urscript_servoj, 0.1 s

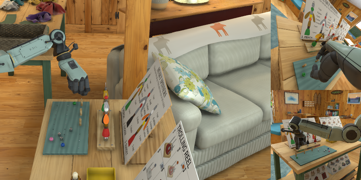R joints -16 35 68 -37 -97 79, 723 58 963, 0 0 -100, 35 -93 0, 12, tips 22 34 129, 23 79 131, 8 52 89, -13 48 80. Torso joints 755. Camera 200 -1578 1865, 39 80 -45, 91 -42 5
servoj([-0.2793, 0.6058, 1.1782, -0.6512, -1.6887, 1.3769])
rq_move(228)
set_thumb([0.022, 0.034, 0.129])
set_index([0.023, 0.079, 0.131])
set_middle([0.008, 0.052, 0.089])
set_ring([-0.013, 0.048, 0.080])
set_torso([0.755])

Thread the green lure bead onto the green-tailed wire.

servoj([-0.3254, 0.6363, 1.0625, -0.6498, -1.6958, 1.5265])
